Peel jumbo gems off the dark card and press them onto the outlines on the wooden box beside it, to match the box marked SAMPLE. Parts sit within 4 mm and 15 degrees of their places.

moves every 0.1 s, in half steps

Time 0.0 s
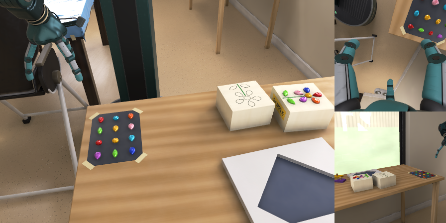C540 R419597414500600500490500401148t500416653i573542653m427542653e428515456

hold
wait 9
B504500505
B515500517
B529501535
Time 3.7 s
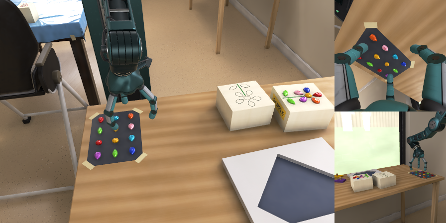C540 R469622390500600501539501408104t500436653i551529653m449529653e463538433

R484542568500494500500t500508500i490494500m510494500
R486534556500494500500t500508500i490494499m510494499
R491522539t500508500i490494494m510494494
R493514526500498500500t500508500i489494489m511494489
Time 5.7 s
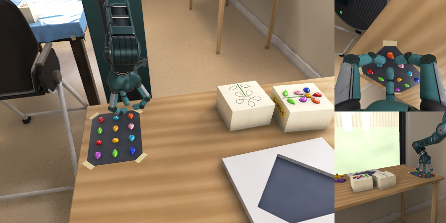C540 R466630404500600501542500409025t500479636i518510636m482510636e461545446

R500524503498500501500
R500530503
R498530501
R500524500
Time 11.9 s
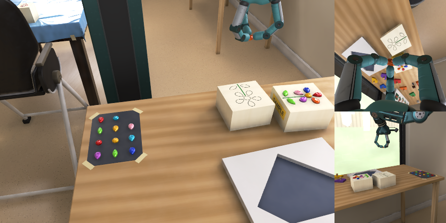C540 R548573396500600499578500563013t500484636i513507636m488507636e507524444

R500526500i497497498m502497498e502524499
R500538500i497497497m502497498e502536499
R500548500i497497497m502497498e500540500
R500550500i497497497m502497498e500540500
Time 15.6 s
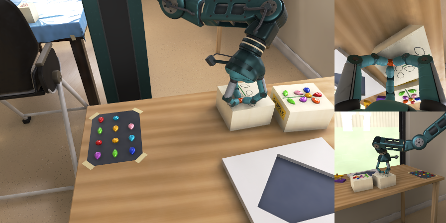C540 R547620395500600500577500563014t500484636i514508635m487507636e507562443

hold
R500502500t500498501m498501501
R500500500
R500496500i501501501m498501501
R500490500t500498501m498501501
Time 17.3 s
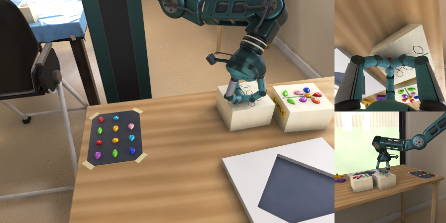C540 R548619395500600500577500563001t500491633i507504634m493504634e507562443

hold
R498504501
R496492501
R479484497501502502500t500499501i501500500m500500499
R458480490500504500500t500493502i507504502m494503501
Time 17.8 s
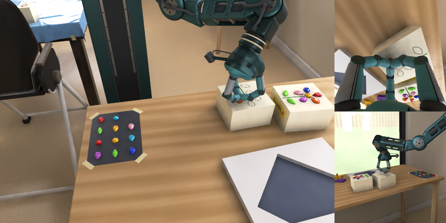C540 R545617395499600501578500563001t500490634i507504634m492504634e506563443

R426482483499506498500t500489503i511506503m490506502
R400488476499506498500t500490502
R384494469497506500500m493504502
R377496467497508500500m497502501
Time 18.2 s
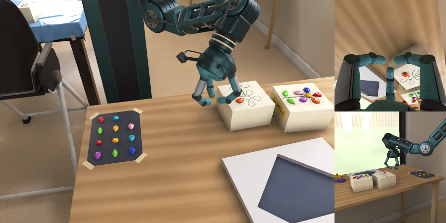C540 R525615390501600499580500559023t500480637i517510637m483510636e494573444

R375500471498510501500
R373502475500512503500
R374506480501512502500
R373508481503512503500
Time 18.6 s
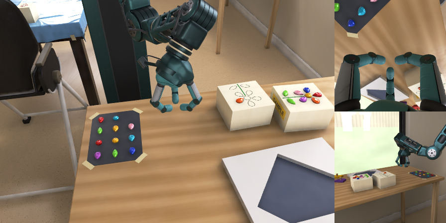C540 R499615385501600499585500553024t500479637i518510637m482510637e479580445

R373512481503512503500
R374516480501512502500
R376524478501510502500
R380530477501510502500
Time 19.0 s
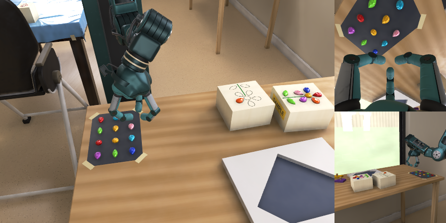C540 R473619380500600501589500546024t500479637i518510637m482510637e467583446

R395542480500508500500
R419550484498506501500
R451550491498504501500
R479540497
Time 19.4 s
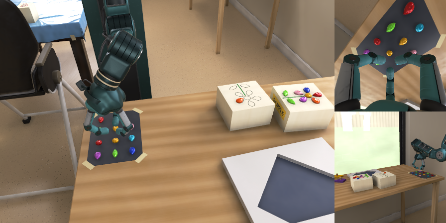C540 R458629378500600501591499542024t500479637i518510637m482510637e461585447

R494524499
hold
hold
hold
R500510500500502500500
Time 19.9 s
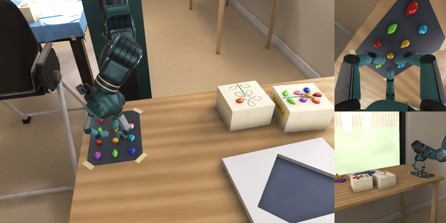C540 R458631378500600500591500542024t500479637i518510637m482510637e460585448

R501520502
R501528502
R500528500
R500524500498502501500
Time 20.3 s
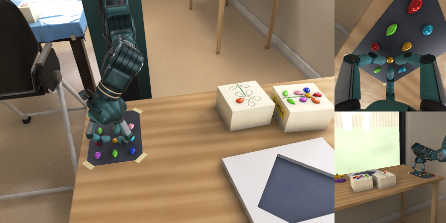C540 R458636378500600501591500541024t500479637i518510637m482510637e460585449

R500518500t500504500i497498500m503499500
R500512500t500506500i495497500m504497500
R500508500t500506500
R500504500t500505500i495497500m505497500
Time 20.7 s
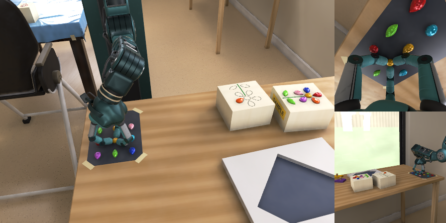C540 R458638378499600500591501541015t500485637i513508637m486508636e460586449

Rt500499500i495497500m504497500
Ri499500500m504497500
Rt500502498i497498498m502499498
Rt500504498i495497496m504498496
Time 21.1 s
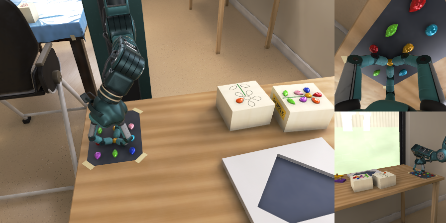C540 R458638378499600500591501541013t500484636i513507637m488507637e460586449

Rt500504498i495497496
hold
R500500500
R500496500
R500494500
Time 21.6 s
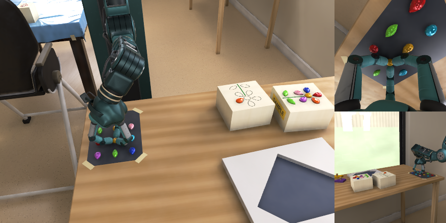C540 R458638378499600500591501541012t500485636i512507636m487507636e460586449

R500488500m505497497
R502472499t500504497i494497496
R508452501500498500500t500505497m506496496
R528430505500492500500i493496495m507496495
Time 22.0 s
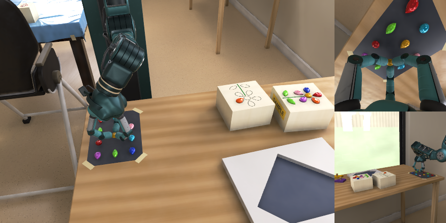C540 R459631378499600500591501541012t500485636i512507636m487507636e460585449

R551418512500486500500
R581424516502480499500
R602438522502476499500
R616454524500474500500
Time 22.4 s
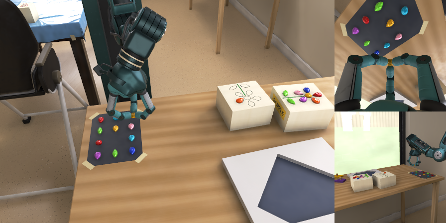C540 R476616382500600499584501554012t500485636i512507636m487507636e466584447

R620466526500472500500
R623478526503472500500
R625482526502470499500
R624486527502470499500
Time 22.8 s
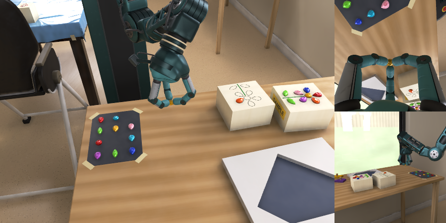C540 R499612386499600500573501569012t500485636i512507636m487507636e477582447

R624490527502470499500
R625494526502472499500
R627496528500472497500
R627498528499470498500
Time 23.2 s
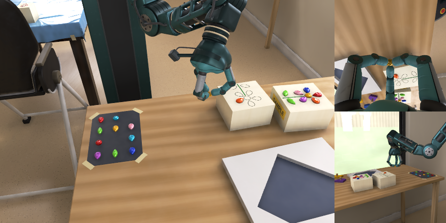C540 R528610393499600500555500584012t500485636i512507636m487507636e489577447

R623500526499470498500
R613502523500474500500
R597504521502478499500
R571506514500482497500t500506496i493497496m507496496
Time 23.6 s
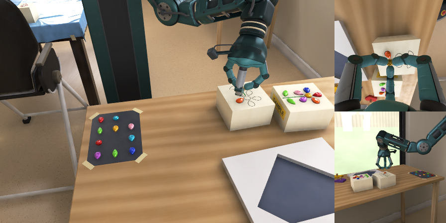C540 R550611397499600500539500592012t500485636i512507636m487507636e502569448

R545508510500488497500
R519506505i493497496
R506502501i493497495
Ri493497495
Ri493497495
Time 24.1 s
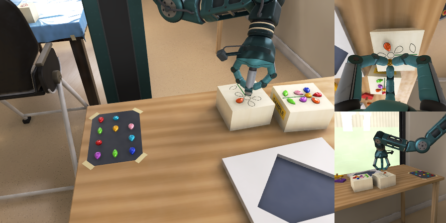C540 R554612398500600500536500593012t500485636i512507636m487507637e505567448

R500502500i493497496
R498510501i493497496
R497520503i493498496m507497496
R497528503499498498500i493498495
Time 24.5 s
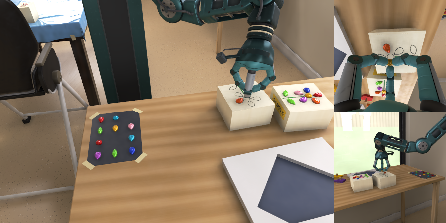C540 R554614398500600500536500593012t500485636i512507637m487507637e504567448

R498528501i492498495
R498524501i492498495
R500518500i492498495
R500514500i492498495
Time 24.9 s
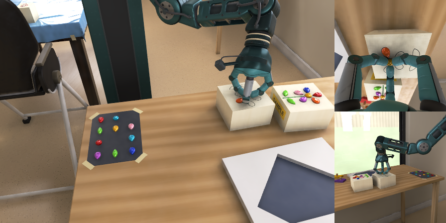C540 R553619399500600500535500594012t500485636i512507637m487507637e503569449

R500508500t500504497i494498497m505497497
Rt500502499i498499499m502499499
Rt500499500i501500500m499500500
Rt500498500i501501500m499501500
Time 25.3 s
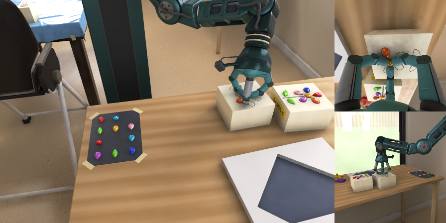C540 R554619399501600500535500594012t500485636i512507637m487507637e503569449

Rt500497500i502501500m498501500
Rt500497500i503502500m497502500
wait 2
Ri502501501m498501501
hold
R500498500
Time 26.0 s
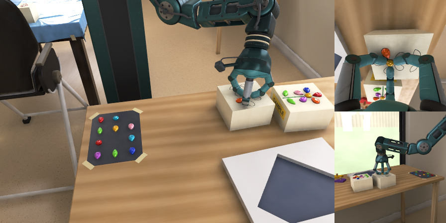C540 R553620399500600500535500594019t500482636i515509636m484509636e503569449

R502492499
R502486499t500503501i498499501m502499501
R502486499t500505500i496498500m504497500
R500492500t500505500i495497499m505497499
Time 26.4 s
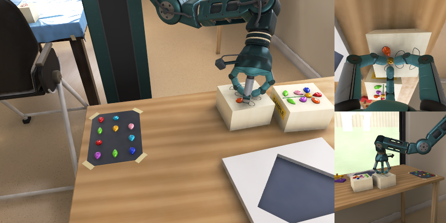C540 R554618398501600500535500594016t500484637i514508637m485509637e503568449

Rt500505500i495497499m505497499
Rt500504500i496498500m505497500
R500506500t500500499i498499499m502499499
R499510498t500503498i495497497m505497497
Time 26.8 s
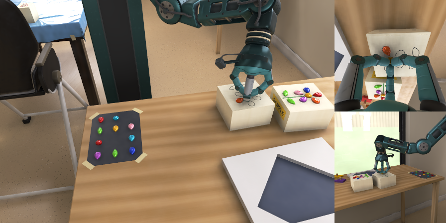C540 R554618398500600500535500594005t500489636i509505636m490506637e503568449

R497514500t500501500i499499499m501499499
R498514501t500503499i497498498m503498498
R498514501t500503499i496498498m505497498
Rt500504498i495497497m506497497
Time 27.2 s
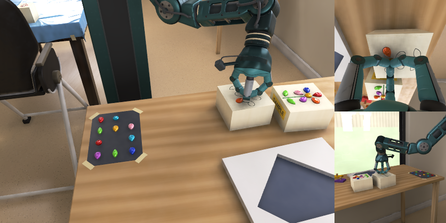C540 R554619398501600499535501594001t500491634i507504634m493504634e503568449

R500514503
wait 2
R500502503
R497490503
R481482495501504502500t500499500i500500499m500500499
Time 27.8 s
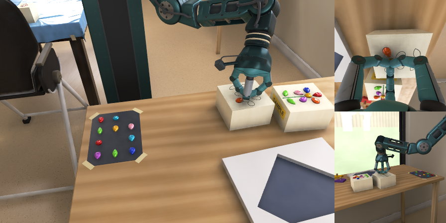C540 R553618398500600500535500594000t500491634i507504634m493504634e503569449

R457478486500510500500t500493501i506504501m494504501
R423484476500518500500t500488502i511506502m489506502
R395490467500522500500i510506503m490506502
R379494460500526500500
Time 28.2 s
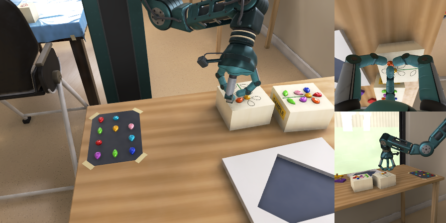C540 R539615394501600500545500589019t500481636i515509636m485509636e496573448

R375496458501526502500
R372498458501528502500
R372500458501528502500
R370504459498528501500
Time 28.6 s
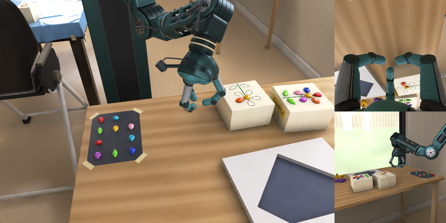C540 R513614385501600500561499579024t500479637i518510637m482510636e483579446

R373504460498526501500
R373506460498526501500
R373510460501528502500
R373514460501528502500
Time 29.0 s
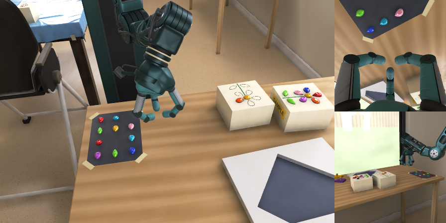C540 R487616377501600500575500566024t500479637i518510637m482510636e472581444

R373516460501526502500
R375522458498526501500
R379528460498526501500
R393540464498524501500
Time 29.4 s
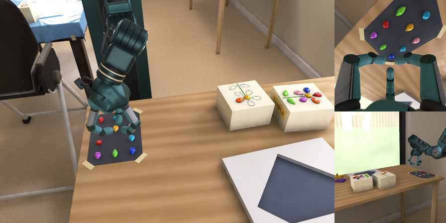C540 R464619370501600500585499552024t500479637i518510637m482510636e462581439

R413548470498518501500
R446548482498512501500
R475540492
R493524498
